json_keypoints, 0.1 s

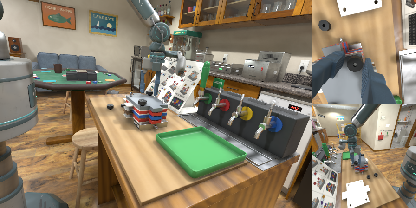R 622 -219 119, 1 -1 -100, 85 -53 1, 41. Camera 228 -828 295, 53 79 -30, 84 -53 10
{"arm": {"points": [621.0, -218.0, 238.6, 595.7, -202.2, 118.4, 647.7, -235.0, 118.8]}}

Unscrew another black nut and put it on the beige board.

{"arm": {"points": [618.2, -217.3, 238.6, 593.8, -199.6, 118.4, 643.3, -236.1, 118.7]}}
